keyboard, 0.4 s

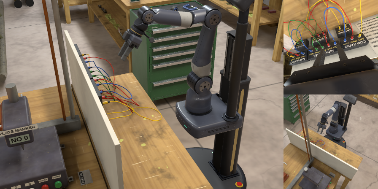R -114 733 1524, -54 82 -19, 31 -2 -95, 40. Base. Camera 1051, -2 53 85, 100 3 0

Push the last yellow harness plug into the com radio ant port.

> a24 r4 w92 e2
